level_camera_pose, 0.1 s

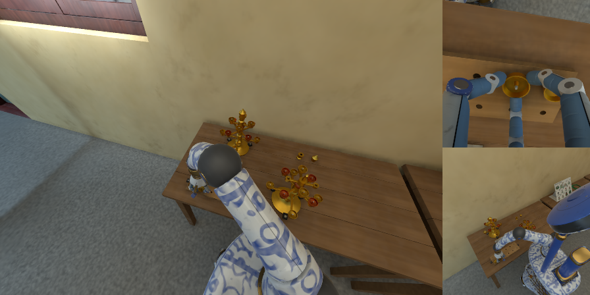R -107 795 366, 0 100 0, -77 0 64, 32, tips 0 -23 146, 21 12 146, -21 12 146. Base. Camera 828, 0 78 63, 100 0 0
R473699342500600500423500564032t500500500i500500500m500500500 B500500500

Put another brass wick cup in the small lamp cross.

R473697342500600500423500564017t500509496i488494494m512493494
